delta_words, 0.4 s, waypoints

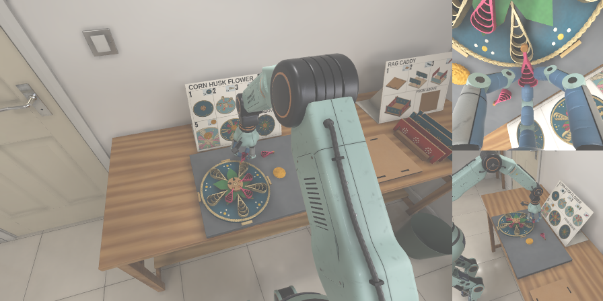R 75 665 550, 1 100 1, -51 0 86, 20, tips 0 -18 146, 15 9 146, -16 9 146. Base. Camera 755, 0 76 65, 100 0 0

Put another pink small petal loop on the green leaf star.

R left 53 down 4 near 57 tipnear 1 ccw 34 close 15t500507496i489493495m510495495 B499500500
